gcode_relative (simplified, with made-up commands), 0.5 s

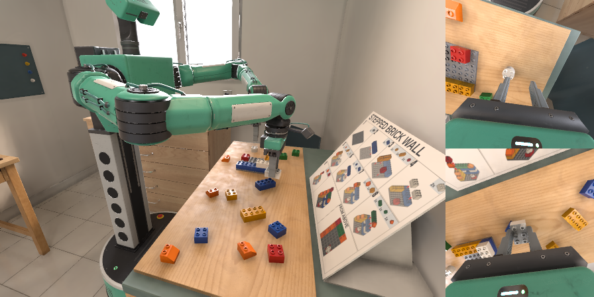R 663 -167 83, 1 0 -100, -13 -99 0, 31. L 552 184 73, 0 0 -100, -8 100 0, 44. Base. Camera 690 -795 406, -28 89 -37, 96 30 -1

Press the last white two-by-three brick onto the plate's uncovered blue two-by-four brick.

T1 G91 G1 X-83.8 Y82.7 Z14.1 A-0.2 B-0.2 C3.1 S20.8
